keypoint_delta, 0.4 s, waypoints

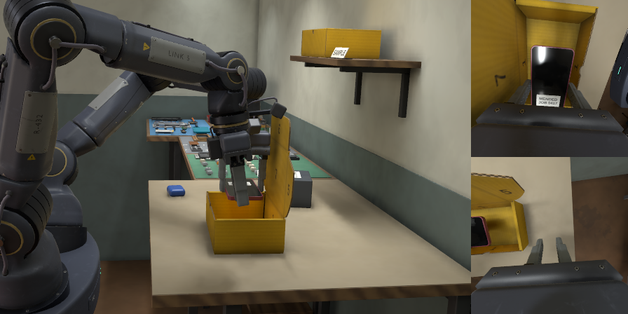R 19 262 986, 17 98 2, 12 -1 -99, 26. L 23 299 1214, -1 100 -1, -99 -1 -12, 74. Base. Camera 404, 1 19 98, 100 -3 0

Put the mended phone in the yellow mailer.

R500500499 L505509468510500502495499500 B500500500
